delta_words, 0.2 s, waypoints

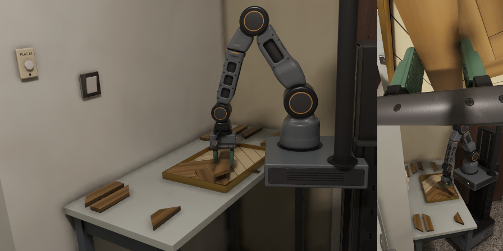R 99 530 1393, 0 100 -1, -98 0 19, 48. Base. Camera 602, -2 27 96, 100 7 0

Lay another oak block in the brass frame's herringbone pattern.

R right 7 down 1 away 14 ccw 10 close 10 B500500500
